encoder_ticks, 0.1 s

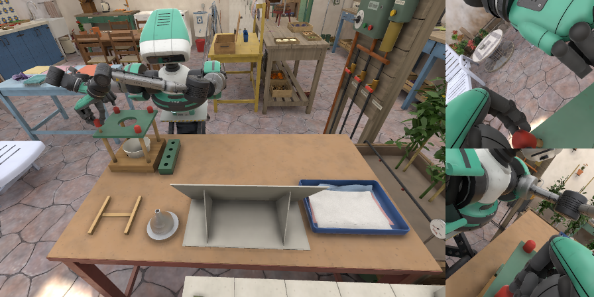R joints 111 95 -71 120 156 -93 -57, 299 -250 262, -14 28 -95, -15 94 30, 0, tips 21 44 80, 17 48 125, 6 44 75, -10 40 66, -22 38 59. L joints 117 -8 -72 61 108 -73 -23, 457 -243 267, 3 -4 -100, 9 100 -4, 16, tips 16 -30 124, 24 -60 125, 7 -62 125, -10 -42 56, -22 -42 51. Torso joints 162. Base. Camera 1163 283 696, -77 -3 -63, -2 100 -3
3311,3126,1239,3415,3822,991,1397,0,21,44,80,17,48,125,6,44,75,-10,40,66,-22,38,59,3375,1954,1224,2740,3276,1216,1783,16,16,-30,124,24,-60,125,7,-62,125,-10,-42,56,-22,-42,51,162,0,0,2048

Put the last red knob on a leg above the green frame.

3311,3126,1239,3416,3822,991,1397,0,22,44,81,17,48,124,6,44,75,-10,40,67,-22,38,59,3387,1954,1195,2739,3301,1242,1778,1,17,-50,117,22,-51,123,6,-52,120,-11,-42,57,-21,-41,51,162,0,0,2048
